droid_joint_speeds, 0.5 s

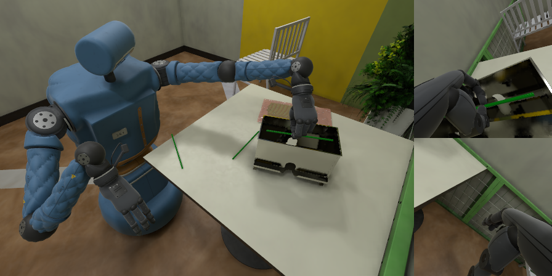R joints 68 36 -30 132 41 -116 51, 558 -207 39, 0 0 -100, 100 0 0, 96, tips 17 -13 122, 29 106 123, 6 107 125, -18 107 121. L joints 116 30 -66 36 98 -77 -39, 802 293 146, 7 -8 -99, -71 70 -10, 0, tips 17 -37 107, 24 -52 109, 6 -44 65, -13 -42 58. Torso joints 107. Camera 946 -287 631, -51 53 -68, 74 67 -3

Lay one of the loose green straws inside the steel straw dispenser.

[0.01, 0.00, 0.00, 0.00, 0.01, -0.01, 0.00, 0.00, 0.000, 0.000, 0.000, 0.000, 0.000, 0.000, 0.000, 0.000, 0.000, 0.000, 0.000, 0.000, -0.17, 0.01, -0.17, 0.07, 0.01, 0.12, 0.00, 1.00, 0.000, 0.000, 0.000, 0.000, 0.000, 0.000, 0.000, 0.000, 0.000, 0.000, 0.000, 0.000, -0.003]
